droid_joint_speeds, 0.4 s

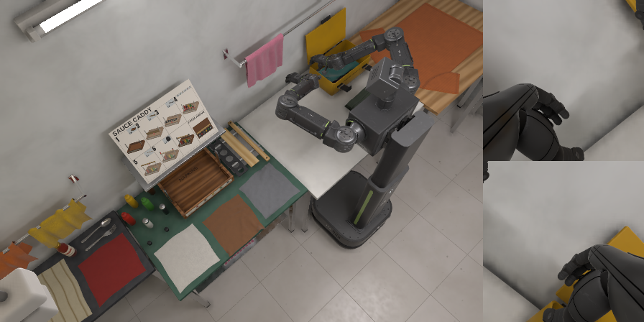R joints 94 46 -112 108 26 -58 92, 605 -169 206, 31 0 -95, 95 0 31, 39, tips 13 13 104, 18 65 105, 4 65 105, -10 65 102, -23 67 92. L joints 93 17 -111 97 31 -69 102, 604 0 205, 31 0 -95, -95 0 -31, 40, tips 13 -13 104, 18 -66 106, 3 -66 106, -10 -66 102, -23 -67 91. Torso joints 780. Base. Camera -372 986 1821, 43 -24 -87, -64 -76 -10

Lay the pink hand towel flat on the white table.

[-0.17, -0.29, 0.06, -0.14, -0.52, -0.20, 0.31, 0.51, 0.000, 0.000, 0.000, 0.000, 0.000, 0.000, 0.000, 0.000, 0.000, 0.000, 0.000, 0.000, 0.000, 0.000, 0.000, -0.06, 0.26, -0.10, 0.11, -0.61, 0.03, 0.21, 0.51, 0.000, 0.000, 0.000, 0.000, 0.000, 0.000, 0.000, 0.000, 0.000, 0.000, 0.000, 0.000, 0.000, 0.000, 0.000, -0.003, 0.000, 0.000, 0.000]
